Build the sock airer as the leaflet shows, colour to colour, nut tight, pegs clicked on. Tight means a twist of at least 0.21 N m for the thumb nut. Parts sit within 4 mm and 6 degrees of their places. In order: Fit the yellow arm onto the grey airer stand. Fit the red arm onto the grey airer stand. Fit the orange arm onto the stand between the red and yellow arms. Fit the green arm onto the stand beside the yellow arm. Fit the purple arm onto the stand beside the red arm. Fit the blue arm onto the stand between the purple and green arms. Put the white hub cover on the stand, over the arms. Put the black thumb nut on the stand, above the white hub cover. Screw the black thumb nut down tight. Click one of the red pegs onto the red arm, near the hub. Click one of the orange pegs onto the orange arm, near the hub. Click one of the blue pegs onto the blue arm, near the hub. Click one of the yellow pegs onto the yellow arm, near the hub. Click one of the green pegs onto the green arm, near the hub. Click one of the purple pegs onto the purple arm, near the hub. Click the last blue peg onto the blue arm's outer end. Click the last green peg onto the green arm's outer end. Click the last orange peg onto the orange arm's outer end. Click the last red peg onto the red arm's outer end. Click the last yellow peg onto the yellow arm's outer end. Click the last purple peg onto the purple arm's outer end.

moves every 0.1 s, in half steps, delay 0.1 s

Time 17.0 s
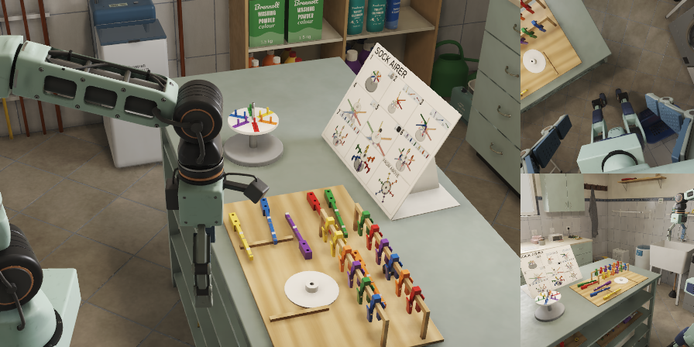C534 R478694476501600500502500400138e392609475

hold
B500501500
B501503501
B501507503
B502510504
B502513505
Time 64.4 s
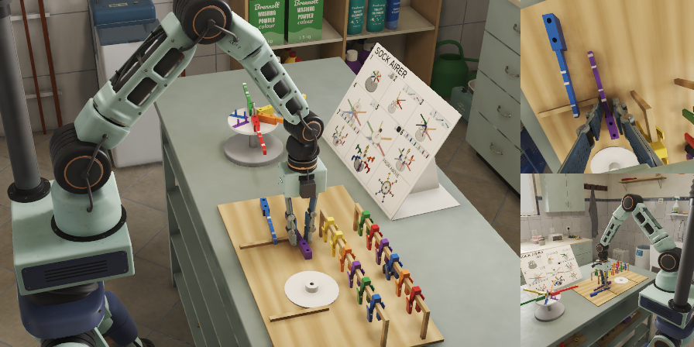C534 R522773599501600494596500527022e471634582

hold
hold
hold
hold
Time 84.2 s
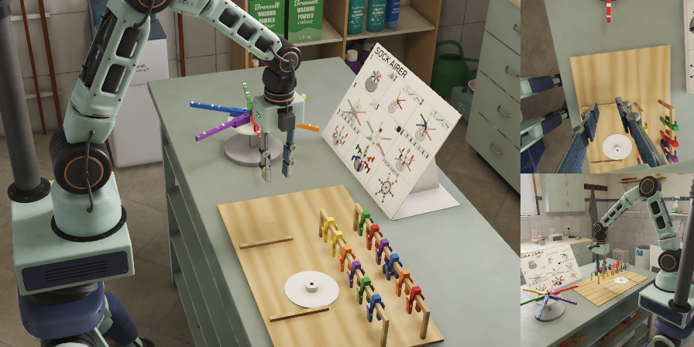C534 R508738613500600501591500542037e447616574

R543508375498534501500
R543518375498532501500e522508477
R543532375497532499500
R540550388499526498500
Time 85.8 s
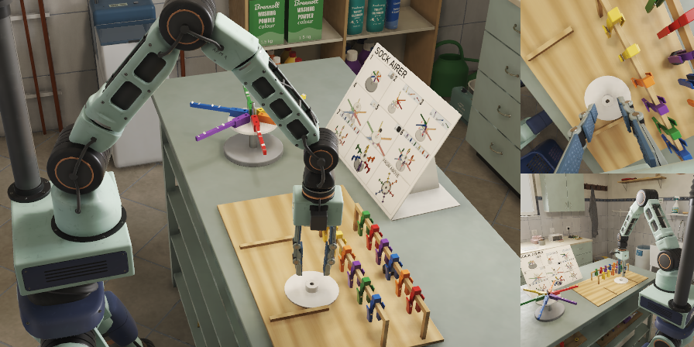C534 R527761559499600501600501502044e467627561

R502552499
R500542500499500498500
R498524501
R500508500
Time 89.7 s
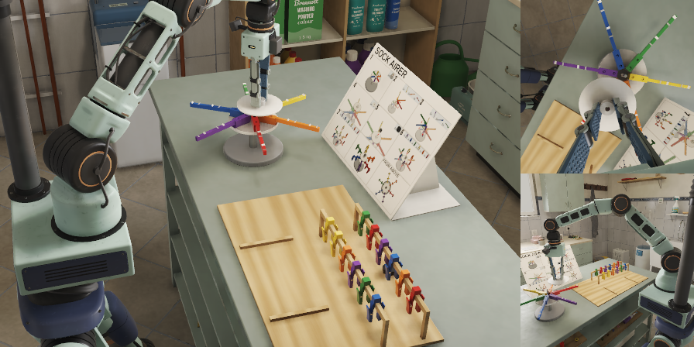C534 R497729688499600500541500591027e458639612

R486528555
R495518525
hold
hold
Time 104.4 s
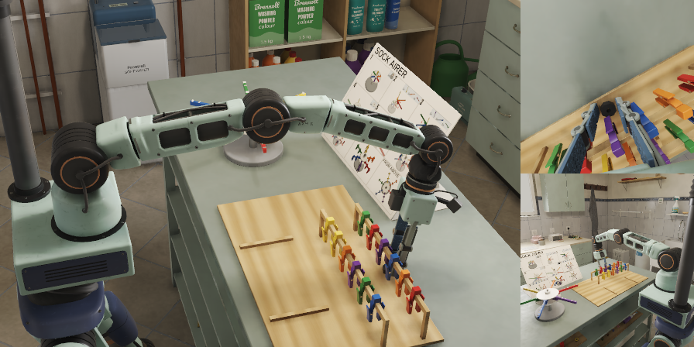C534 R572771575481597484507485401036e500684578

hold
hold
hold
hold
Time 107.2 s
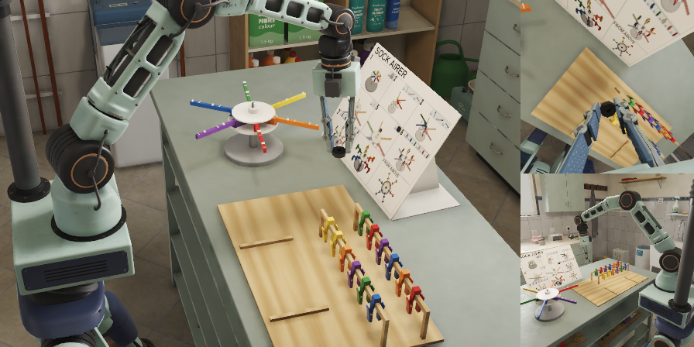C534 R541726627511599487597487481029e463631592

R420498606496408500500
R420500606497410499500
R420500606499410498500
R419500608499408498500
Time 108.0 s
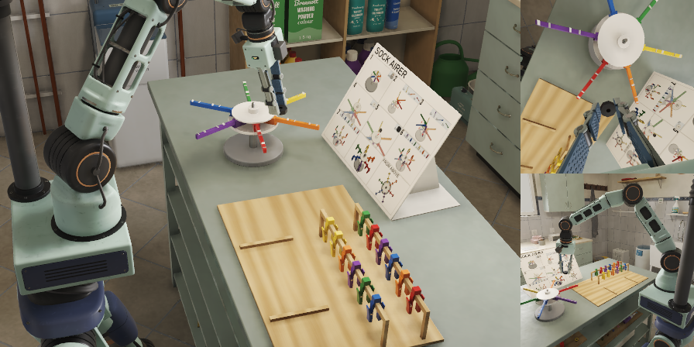C534 R506726674522597507535486593029e452626598

R423512602503426496500
R427516598504446498500
R445524572502470499500
R467528545
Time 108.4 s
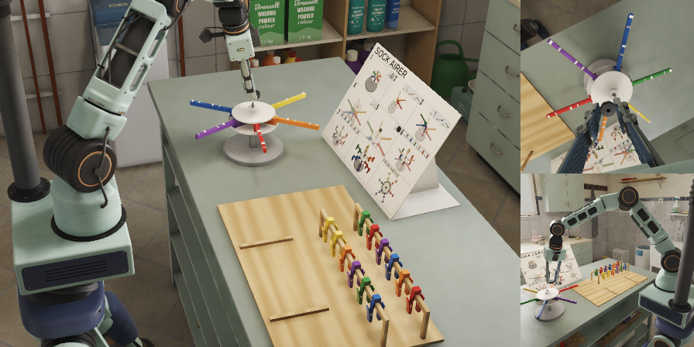C534 R490729696518597517486485598029e453630604

R485518519
R496506505
hold
hold
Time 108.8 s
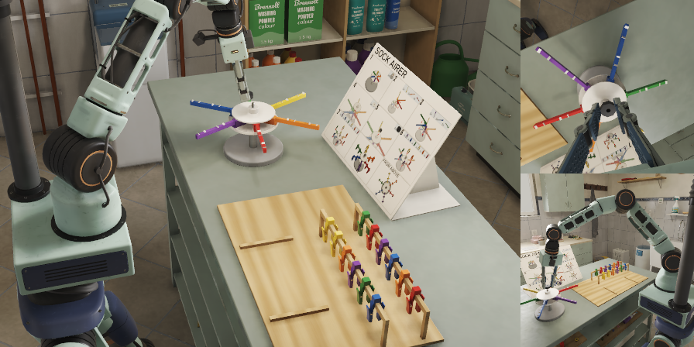C534 R487732700518597518484485598029e453633609

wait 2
R504500500498500501500
R508504502496500500500
R510506502496500500500
R508504502495500498500
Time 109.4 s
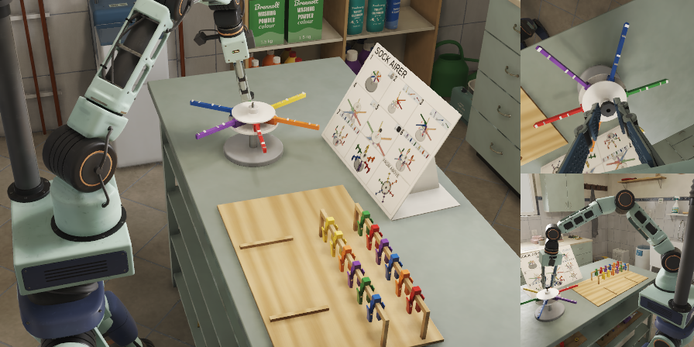C534 R488733700517597517484486598029e453634610

R510502502
R510504502496500500500
R510506502496500500500
R508506502497500499500
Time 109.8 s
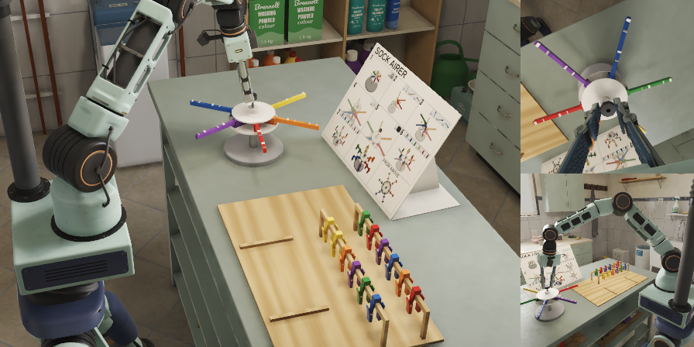C534 R490733700517598513484490598029e454636612

R505508502497500499500
R503508501
R500510500
R497510499
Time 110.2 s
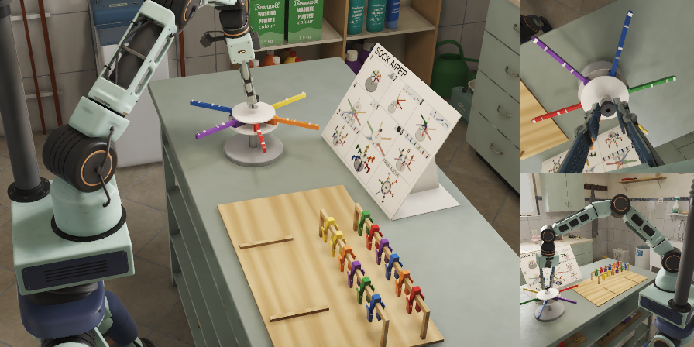C534 R491735701518598511484492598029e455638614

R500512500
R500510500
R500504500
R500500500
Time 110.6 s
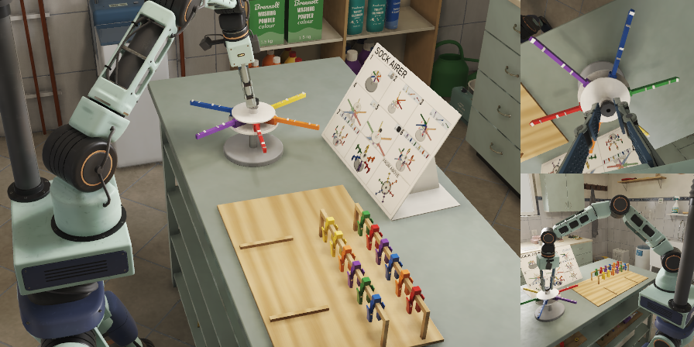C534 R491737701518598511484491598029e455639614

hold
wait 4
R500500500500500500515
R500500500500500500513
hold
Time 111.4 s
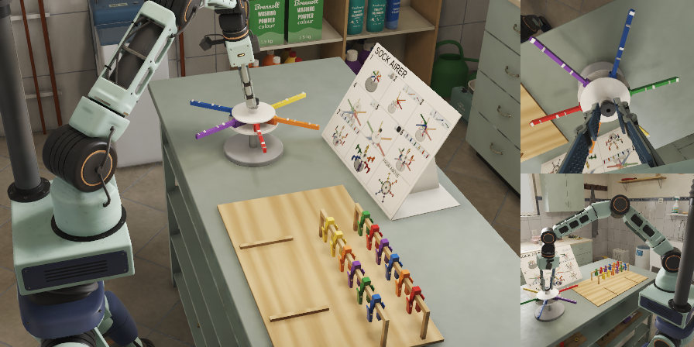C534 R491737701518598511484492598033e455639614

hold
R503502501497500504500
R509504504490500515500
R513508507485500524500
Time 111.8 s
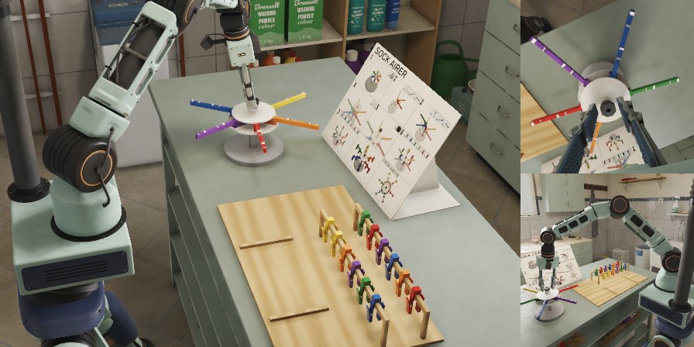C534 R491737701515598509484493599042e456639614

R514510506485498524500
R510506502489498517500
R503502501496500509500
hold
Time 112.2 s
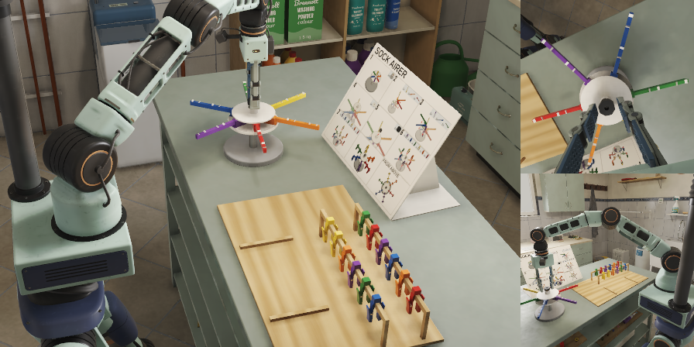C534 R493739702501600500484500599042e462652621

R500500500
hold
hold
R500500500500456500500
R500500500500412500500
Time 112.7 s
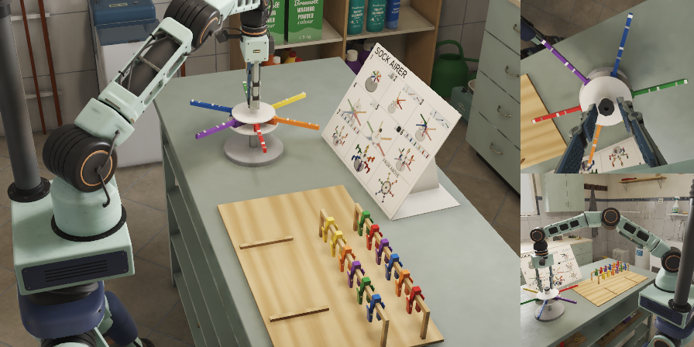C534 R493739702500600500484500599042e462653621

R502500499502398499500
R501500497502404499460
R499498498500440500460
R500500500500480500460
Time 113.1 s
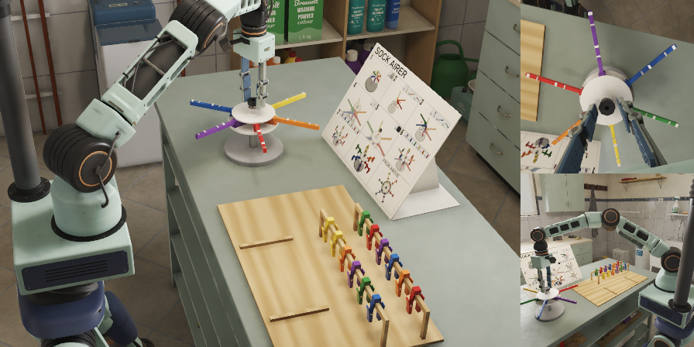C534 R494739701500600500425500566042e466654619

R499500503500496500464
hold
hold
hold
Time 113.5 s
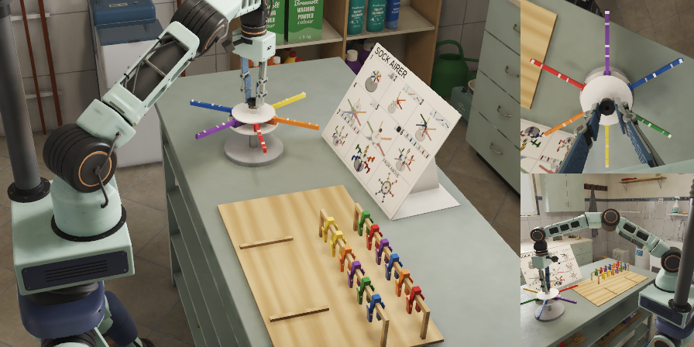C534 R494739701500600500419500559029e466655620

hold
R500502500500544500500
R500502500500588500500
R500502500500604500500
R500502500498602501500
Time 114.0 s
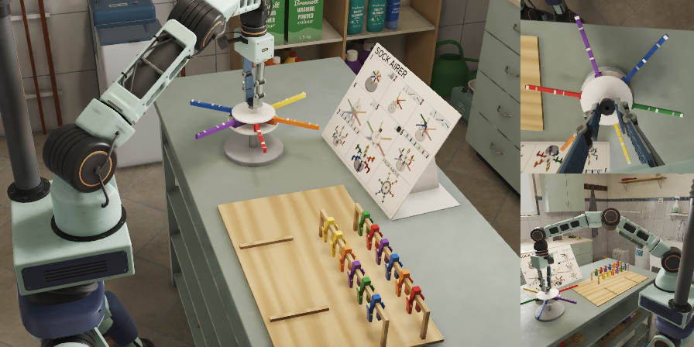C534 R494739701500600500451500587029e464653620

R500502500498602501500
R500502500498602501500
R500502500497602499500
R500502500497606499500
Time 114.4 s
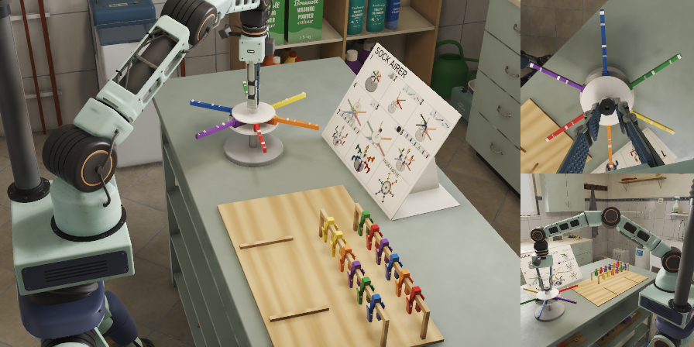C534 R493739701500600501526499597029e461652621

R501502502497604499500
R501502502497602499500
R503502501498602501500
R503502501498604501500
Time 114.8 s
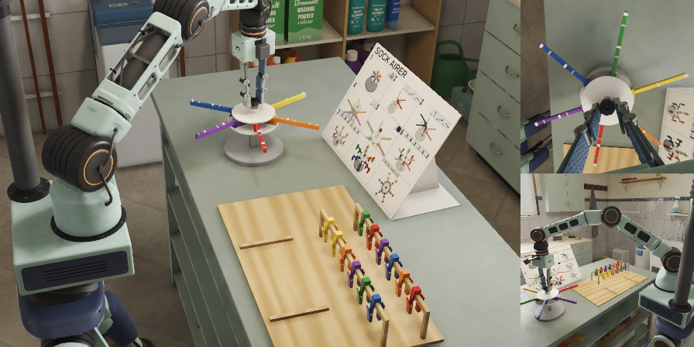C534 R493739701501600501587499550029e457650623

R503502501498602501500
R503502501498602501500
R503502501498604501500
R503504501498602501500
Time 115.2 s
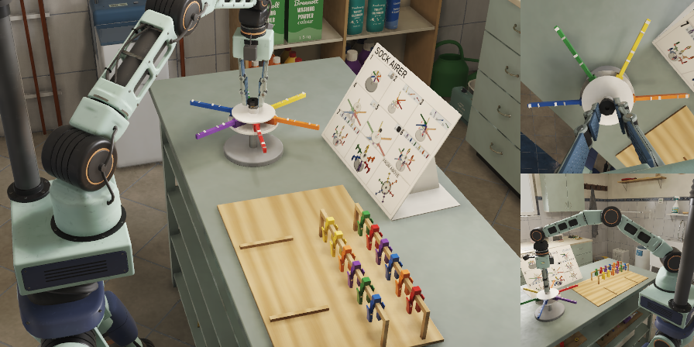C534 R493739701500600500597500474029e453649625

R504504500498604501500
R504504500498604501500
R504504500498602501500
R504504500497606499500
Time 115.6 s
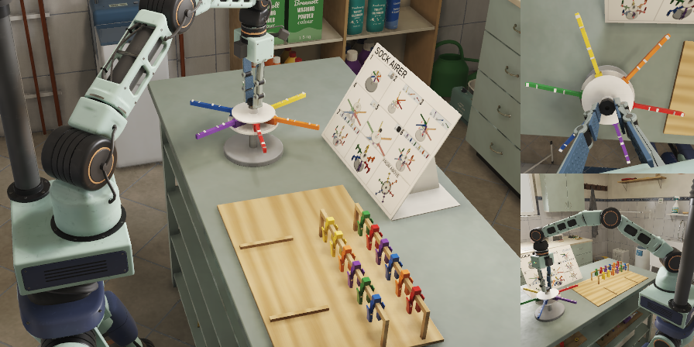C534 R493739701500600500550500414029e450650628

R504504500497606499500
R506504499497604499500
R506504499497604499500
R506504499497604499500
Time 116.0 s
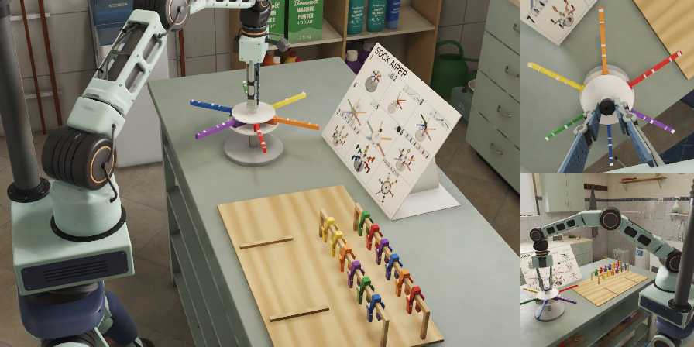C534 R493739702499600501473500404029e447650630

R506504499497602499500
R506504499497602499500
R506504499496604500500
R506504499496598500500
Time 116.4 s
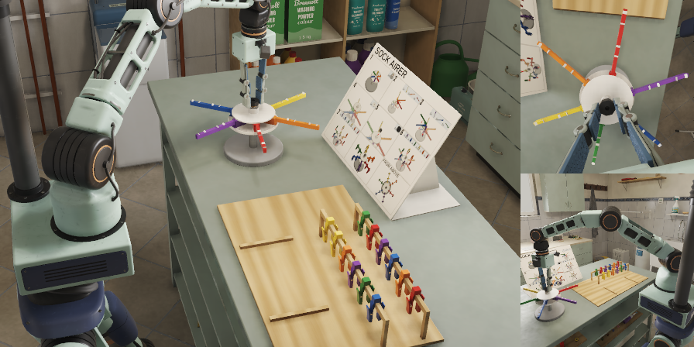C534 R493739702500600501414500450029e443650631

R506504499497560499500
R505502497499520498500
hold
hold
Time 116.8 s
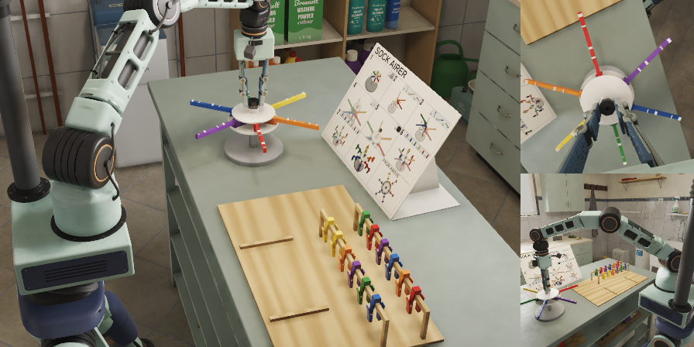C534 R493739702499600501401500485029e441651633

R500500500500500500500
hold
hold
hold
R502500499500500500514
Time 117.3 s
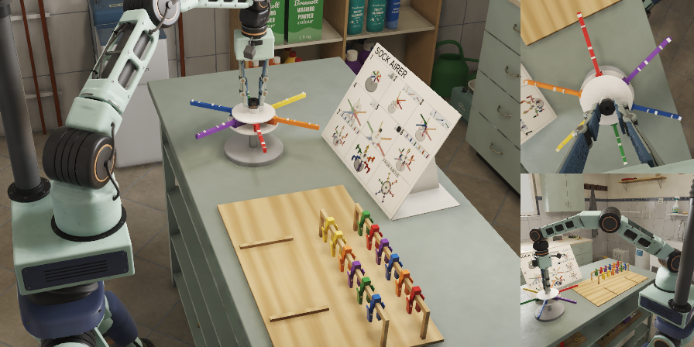C534 R493739702499600501401500485029e441651633

R500500500500500500509
R500500500
hold
R500500500500496500500
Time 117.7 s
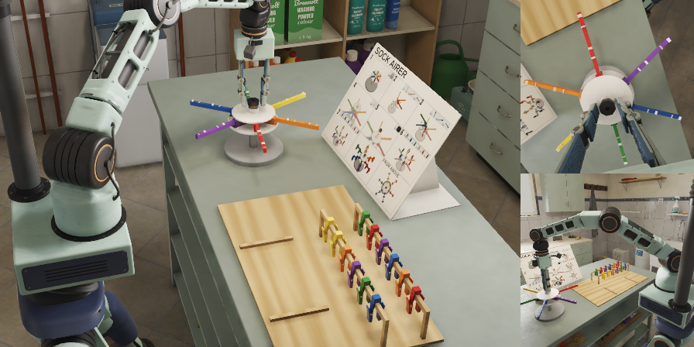C534 R493739702499600501401500485038e441651633

R502502499499462498500
R504502498499422498500
R504502498500402500500
R502500499501398502500
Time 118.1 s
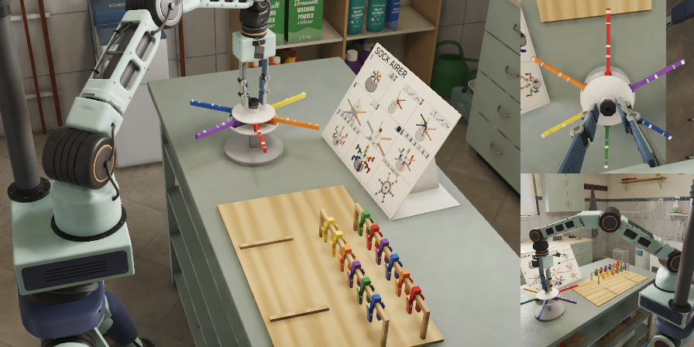C534 R493739701500600500414500449038e442651632

R500500500501398502500
R498500501500394500500
R500500500500394500500
R500500500501398502500
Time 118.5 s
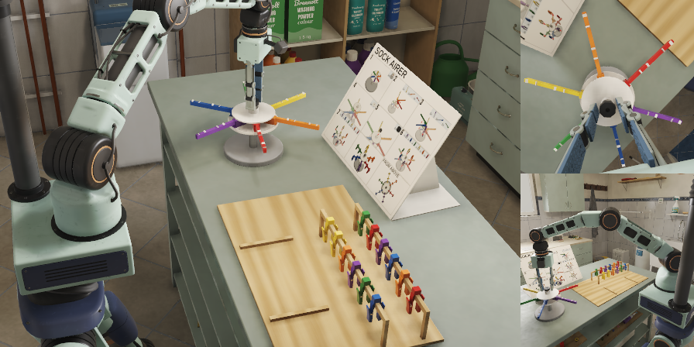C534 R494739701500600500467500406038e446651630

R500500500501396502500
R500500500503396501500
R498500501502396499500
R500500500500396500500
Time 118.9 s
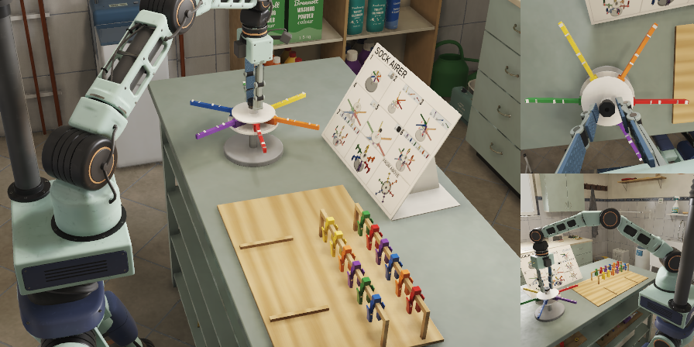C534 R494739702500600500542500409038e450650628

R498500501500396500500
R500500500501396502500
R500498500501396502500
R500500500500396500500
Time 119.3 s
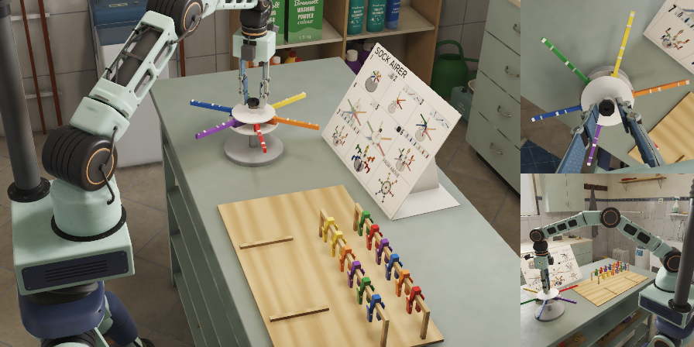C534 R493739701500600500594500465038e454650626

R500502500502396499500
R498500501503394501500
R500498500501396502500
R500500500500398500500
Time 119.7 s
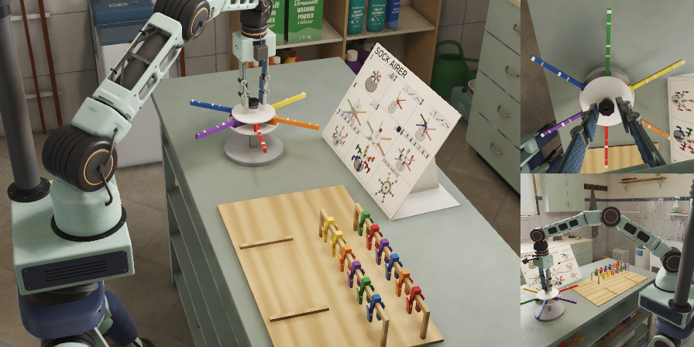C534 R494739702500600500586500551038e457651623

R500502500502396499500
R500500500502398499500
R500500500500398500500
R498500501500400500500
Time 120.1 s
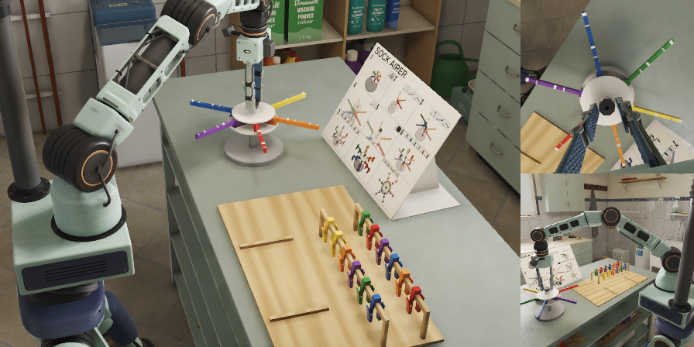C534 R494739701500600500524500597038e461652622

R498500501501432502500
hold
R502500499500496500500
R500500500500500500462
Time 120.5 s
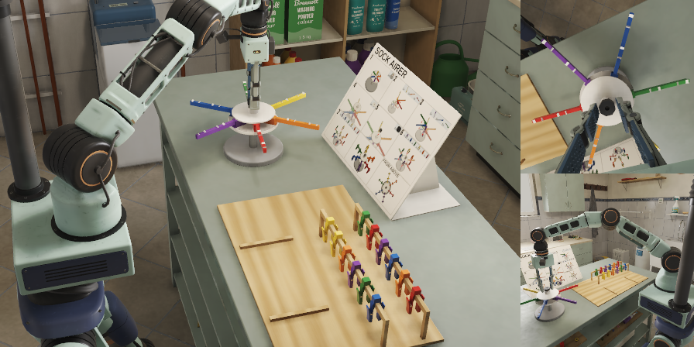C534 R494739701500600500484500599038e463653621

hold
hold
hold
hold
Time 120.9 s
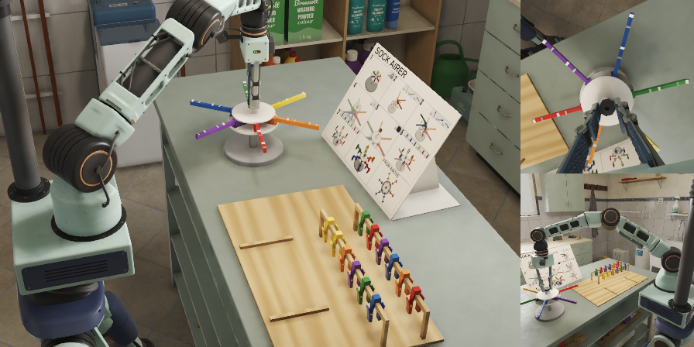C534 R493739701500600500484500599029e463653621

hold
R500500500500544500500
R500500500499588498500
R500500500499602498500
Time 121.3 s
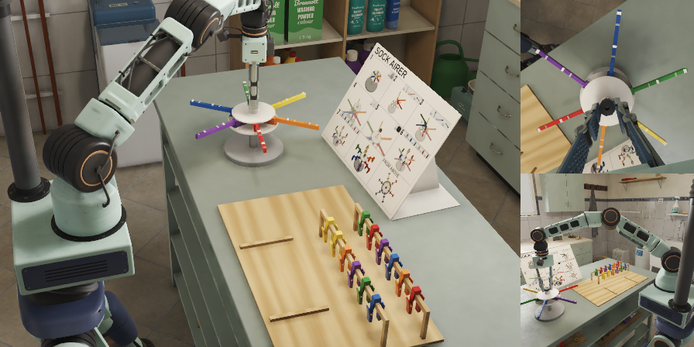C534 R493739701500600500507500600029e463653621

R500502500497602499500
R501502502497604499500
R503502501497604499500
R503502501497604499500
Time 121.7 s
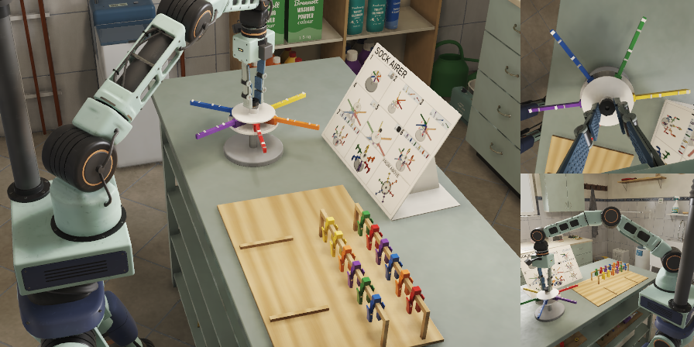C534 R493739701500600501575500566029e459651622

R503502501497604499500
R503502501498606501500
R503502501498604501500
R503502501498604501500
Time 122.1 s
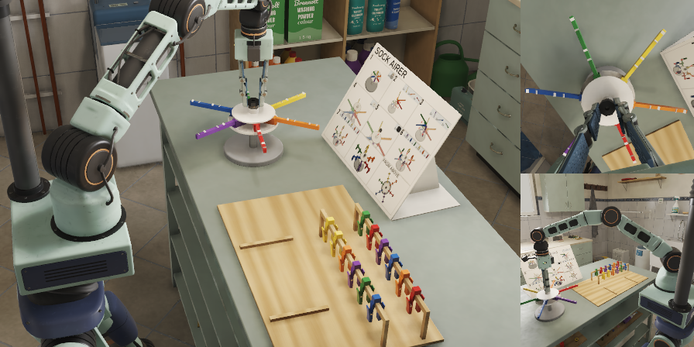C534 R493739701500600501600500493029e455650624

R503502501498602501500
R504502500497604499500
R504502500497604499500
R504502500498604501500
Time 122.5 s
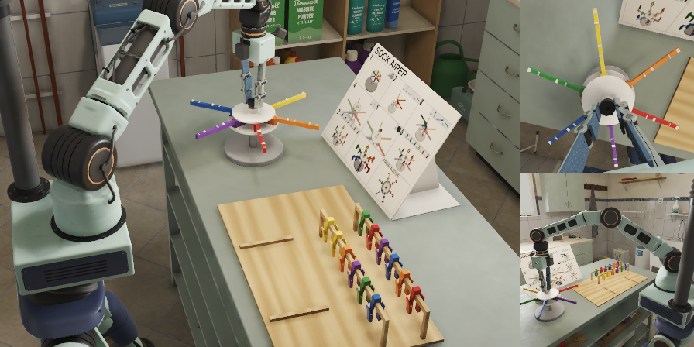C534 R493739701500600500565500424029e452650627

R504502500497602499500
R504502500497604499500
R504502500497604499500
R506502499497604499500
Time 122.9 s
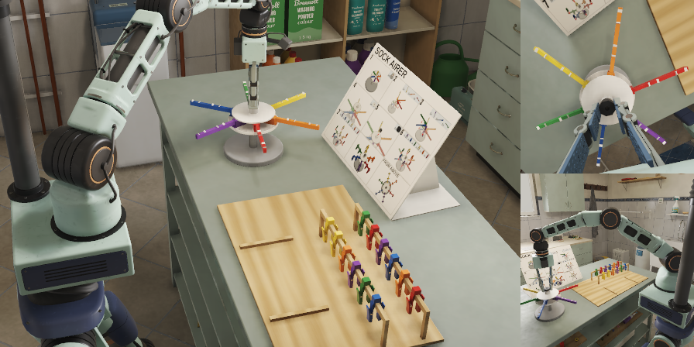C534 R493739702499600501494500400029e448650629

R506502499497604499500
R506502499497606499500
R506502499497606499500
R506502499497604499500
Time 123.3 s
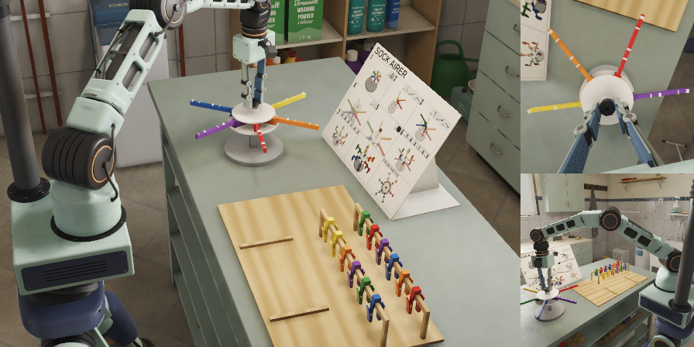C534 R493739702499600501425500434029e445650631

R506502499496598500500
R506502499496560500500
hold
hold
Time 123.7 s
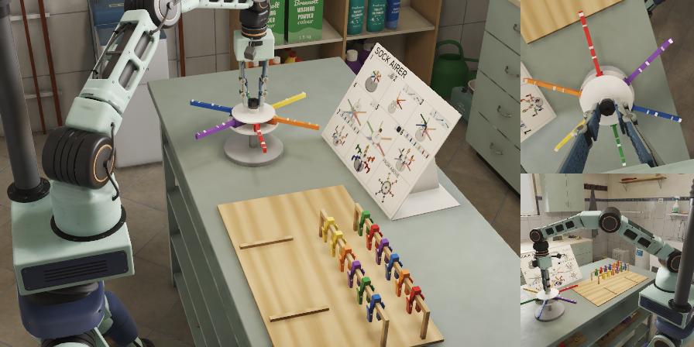C534 R493739702500600501401500484029e442651633

hold
R500500500500500500500
hold
hold
hold
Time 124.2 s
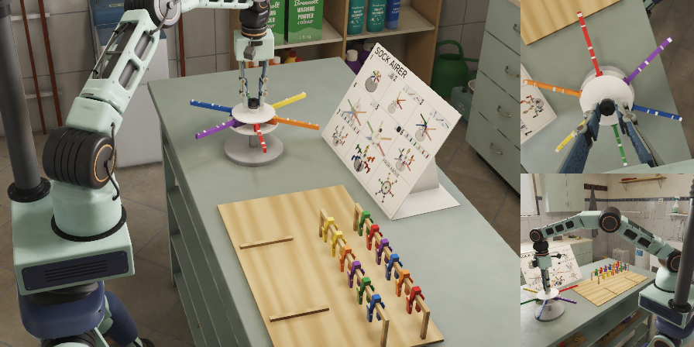C534 R493739702500600501401500485029e442651633

R502500499500500500514
R502500499500500500509
hold
hold
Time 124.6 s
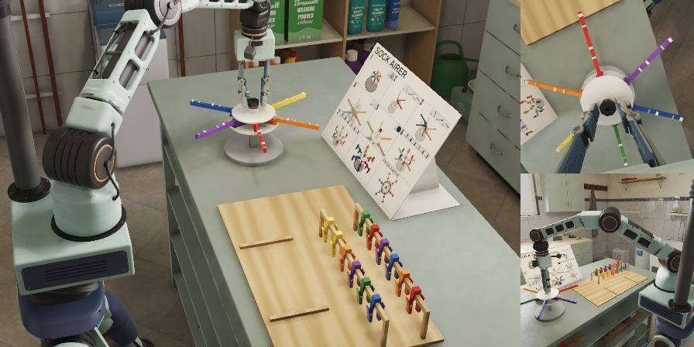C534 R493739702500600501401500485038e442651633

R500502500500482500500
R502502499500442500500
R504500498500410500500
R502500499500400500500
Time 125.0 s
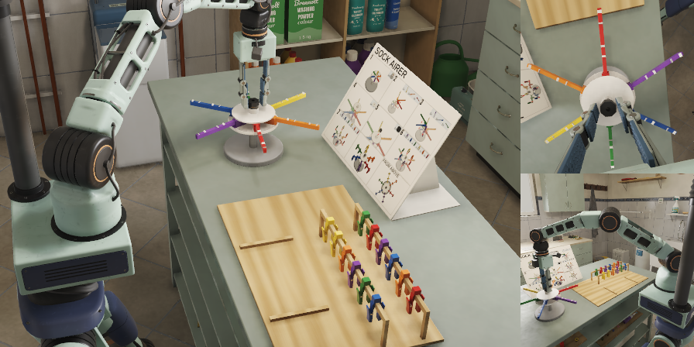C534 R493739701500600500409500458038e443651632

R500500500500396500500
R498500501500396500500
R500500500500396500500
R500500500501398502500
